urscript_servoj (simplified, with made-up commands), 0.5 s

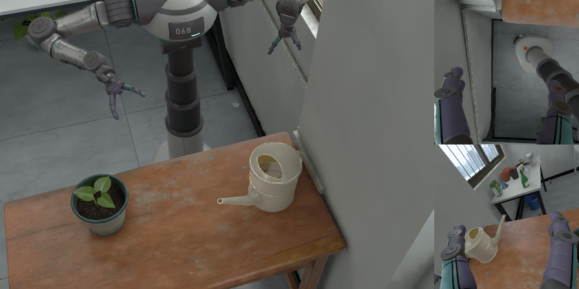R joints 139 106 33 143 19 26 -10, 338 -226 393, 92 35 -18, 27 -88 -39, 83, tips 0 -50 96, 8 49 97, -8 49 97. L joints 134 99 63 139 99 106 -48, 191 301 344, 0 0 -100, 0 -100 0, 83, tips 0 50 96, 8 -49 97, -8 -49 97. Torso joints 418. Camera 1399 -293 1543, -59 18 -79, 28 96 1
right: servoj([2.4191, 1.8546, 0.5761, 2.4978, 0.3358, 0.4512, -0.1700])
right: rq_move(0)
right: set_thumb([0.000, -0.050, 0.096])
right: set_index([0.008, 0.049, 0.097])
right: set_middle([-0.008, 0.049, 0.097])
left: servoj([2.3394, 1.7326, 1.1075, 2.4224, 1.7236, 1.8513, -0.8312])
left: rq_move(0)
left: set_thumb([0.000, 0.050, 0.096])
left: set_index([0.008, -0.049, 0.097])
left: set_middle([-0.008, -0.049, 0.097])
set_torso([0.418])

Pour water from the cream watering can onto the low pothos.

right: servoj([2.0803, 1.9339, 0.9792, 2.4757, 0.6637, 0.3319, -0.4413])
left: servoj([2.3915, 1.7100, 1.1628, 2.4429, 1.7356, 1.8525, -0.7492])
left: rq_move(8)
left: set_thumb([0.000, 0.049, 0.096])
left: set_index([0.008, -0.047, 0.097])
left: set_middle([-0.008, -0.047, 0.097])
